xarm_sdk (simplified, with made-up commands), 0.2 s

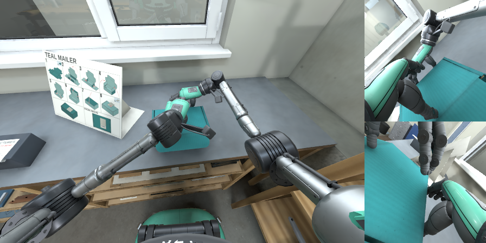R 595 -28 826, 1 34 -94, -6 94 34, 79, tips 15 0 124, 20 93 125, 4 94 125, -12 95 122, -28 94 107. L 479 -34 891, 36 -9 -93, -90 24 -37, 96, tips 11 9 123, 21 -106 124, 4 -106 126, -13 -107 121, -28 -103 103. Base. Head -4 40. Camera 154 -5 1256, 64 -5 -76, -6 -100 1
right.set_servo_cartesian([594.9, -28.4, 826.2, 159.9, 1.6, -177.1])
right.set_gripper_position(695)
right.move_thumb(14.6, -0.2, 124.4)
right.move_index(20.1, 93.1, 125.5)
right.move_middle(4.0, 93.7, 125.0)
right.move_ring(-12.4, 94.9, 121.7)
right.move_little(-27.7, 94.4, 107.3)
left.set_servo_cartesian([478.8, -33.8, 891.5, -158.1, 0.4, -104.5])
left.set_gripper_position(850)
left.move_thumb(11.3, 8.5, 122.6)
left.move_index(20.9, -105.7, 124.2)
left.move_middle(3.7, -106.4, 125.5)
left.move_ring(-12.8, -107.1, 121.4)
left.move_little(-27.9, -103.4, 102.8)
base.move(0.0, 0.0, 0.0)
head.move(-3.5, 40.5)

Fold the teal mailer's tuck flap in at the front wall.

right.set_servo_cartesian([594.7, -28.5, 826.2, 159.9, 1.8, -177.2])
right.set_gripper_position(709)
right.move_thumb(15.1, -0.6, 124.4)
right.move_index(21.2, 93.7, 125.0)
right.move_middle(4.1, 93.9, 125.0)
right.move_ring(-12.3, 95.1, 121.7)
right.move_little(-28.0, 94.9, 107.0)
left.set_servo_cartesian([481.2, -33.9, 896.2, -157.7, 0.5, -104.7])
left.move_thumb(13.1, 7.1, 122.7)
left.move_index(21.1, -106.0, 123.6)
left.move_middle(3.7, -106.3, 125.6)
left.move_ring(-12.7, -106.7, 121.6)
left.move_little(-28.3, -104.6, 101.8)
base.move(-0.2, 0.0, 0.0)
